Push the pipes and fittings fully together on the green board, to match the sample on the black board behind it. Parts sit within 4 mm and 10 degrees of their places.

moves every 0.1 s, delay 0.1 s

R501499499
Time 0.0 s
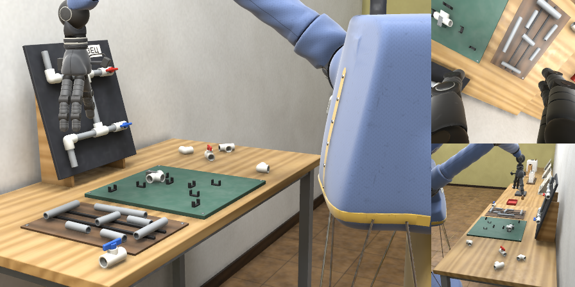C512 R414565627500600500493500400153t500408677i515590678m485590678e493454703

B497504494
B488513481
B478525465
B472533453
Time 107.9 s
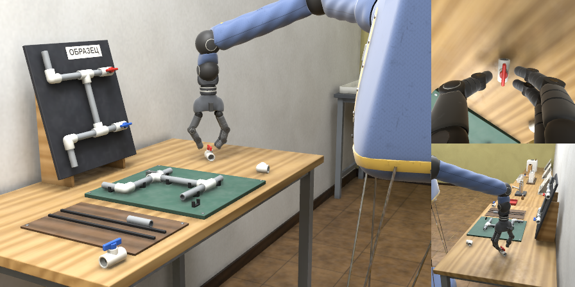C512 R495617770500600500598500522043t500466677i515532678m485532678e595488781

R502518499
R501513499
R501508499
R500503499t500505500i500495500m500495500
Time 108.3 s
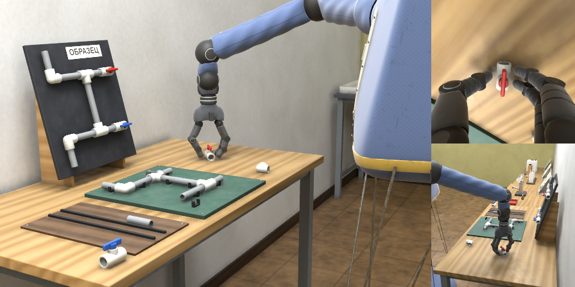C512 R496624770500600500598500522043t500466677i515532678m485532678e593492781

Rt500512500i500487500m500487500
Rt500512500
Rt500503499i500498499m500498499
Rt500507497i500495498m500495498
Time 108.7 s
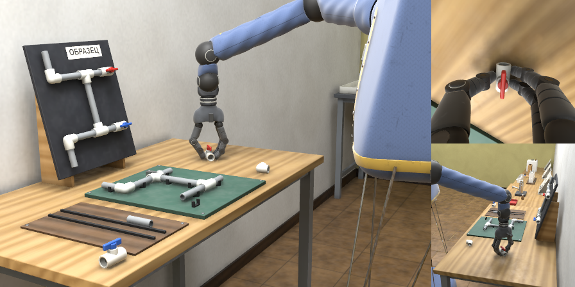C512 R495624770500600500598500522026t500475677i515523679m485523679e593492781

Rt500513495i500491496m500491496
Rt500515494i500488496m500488496
R501498498t500514495i500488496m500488496
hold
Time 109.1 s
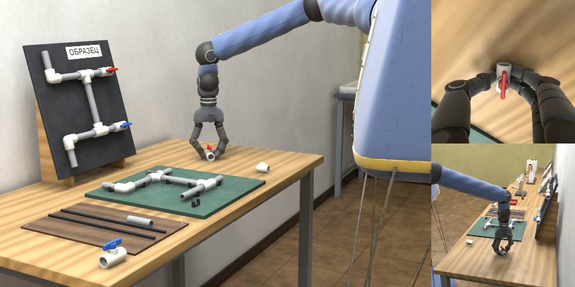C512 R495625770500600500598500522023t500477676i515523678m485522678e593492781

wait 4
R501497499
hold
hold
hold
R501490499
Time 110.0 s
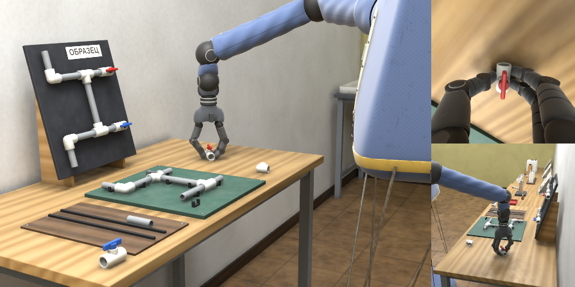C512 R496624770500600500598500522023t500477676i515522678m485522678e594492781

R500482498500501500500
R497475491
R493471482501503500500
R486472467501509500500
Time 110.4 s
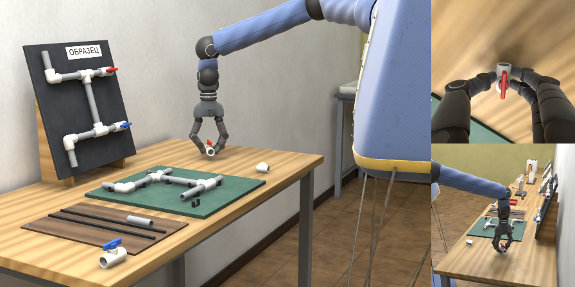C512 R494617768500600500598500520023t500477676i515522678m485522678e594489781

R480477454500516500500e473490491
R477484448500521499500e465491488
R477490447500524499500e463497487
R477495447500525500500e463501486
